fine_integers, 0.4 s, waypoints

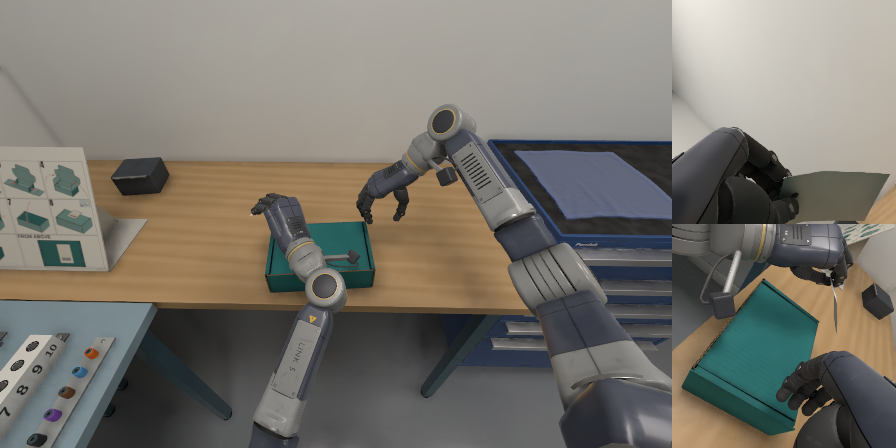R 588 -113 137, 0 -5 -100, 1 100 -5, 47, tips 15 16 124, 21 77 125, 4 77 125, -12 79 122, -27 80 109. L 573 140 170, 63 66 -41, -53 -2 -85, 0, tips 15 -42 124, 21 -54 125, 4 -52 125, -12 -50 122, -28 -52 109. Base. Camera 116 -2 581, 71 0 -70, -1 -100 0
58799,-11315,13731,109,31399,-798,4662,1492,1573,12387,2112,7738,12524,435,7732,12496,-1248,7868,12168,-2748,8044,10936,57338,13958,16988,-16835,10797,-2454,0,1457,-4233,12388,2110,-5432,12478,417,-5192,12507,-1220,-4985,12194,-2774,-5187,10948,0,0,0

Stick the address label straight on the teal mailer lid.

58799,-11304,13762,110,31401,-807,4689,1504,1545,12390,2110,7823,12524,434,7744,12496,-1251,7852,12166,-2745,8073,10937,55823,4417,16483,-16629,10649,-2752,0,1473,-5193,12055,2094,-4855,12294,468,-4622,12195,-1221,-5069,12195,-2793,-5249,10941,4,4,-1
